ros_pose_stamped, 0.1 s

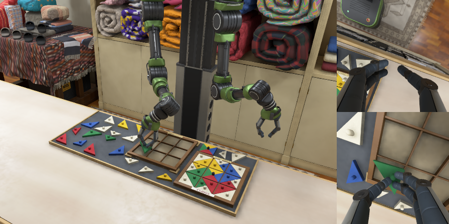R 574 41 967, 13 -12 -99, -39 91 -16, 3, tips 0 -11 146, 12 12 147, -12 5 146. L 299 551 1038, 0 0 -100, -28 96 0, 20, tips 0 19 146, 12 -18 146, -12 -18 146. Base. Camera 1616 678 1809, -79 -40 -48, -46 89 3
right_pose: {position: {x: 0.5745, y: 0.0407, z: 0.9673}, orientation: {x: -0.204, y: 0.975, z: -0.070, w: 0.050}}
right_gripper: {position: 0.0026}
right_thumb: {thumb_x: 0.0000, thumb_y: -0.0111, thumb_z: 0.1457}
right_index: {index_x: 0.0115, index_y: 0.0119, index_z: 0.1475}
right_middle: {middle_x: -0.0115, middle_y: 0.0053, middle_z: 0.1456}
left_pose: {position: {x: 0.2991, y: 0.5514, z: 1.0378}, orientation: {x: -0.143, y: 0.990, z: 0.001, w: 0.001}}
left_gripper: {position: 0.0197}
left_thumb: {thumb_x: 0.0000, thumb_y: 0.0189, thumb_z: 0.1457}
left_index: {index_x: 0.0115, index_y: -0.0179, index_z: 0.1463}
left_middle: {middle_x: -0.0115, middle_y: -0.0179, middle_z: 0.1463}
base: {forward: 0.0000, left: 0.0000, turn_left: 0.000}

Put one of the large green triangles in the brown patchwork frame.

right_pose: {position: {x: 0.5753, y: 0.0405, z: 0.9676}, orientation: {x: -0.204, y: 0.975, z: -0.070, w: 0.050}}
right_gripper: {position: 0.0000}
right_thumb: {thumb_x: 0.0000, thumb_y: -0.0071, thumb_z: 0.1443}
right_index: {index_x: 0.0115, index_y: 0.0039, index_z: 0.1445}
right_middle: {middle_x: -0.0115, middle_y: 0.0057, middle_z: 0.1460}
left_pose: {position: {x: 0.2990, y: 0.5514, z: 1.0379}, orientation: {x: -0.143, y: 0.990, z: 0.002, w: 0.001}}
left_gripper: {position: 0.0201}
left_thumb: {thumb_x: 0.0000, thumb_y: 0.0185, thumb_z: 0.1453}
left_index: {index_x: 0.0115, index_y: -0.0186, index_z: 0.1460}
left_middle: {middle_x: -0.0115, middle_y: -0.0186, middle_z: 0.1460}
base: {forward: 0.0002, left: 0.0000, turn_left: 0.000}
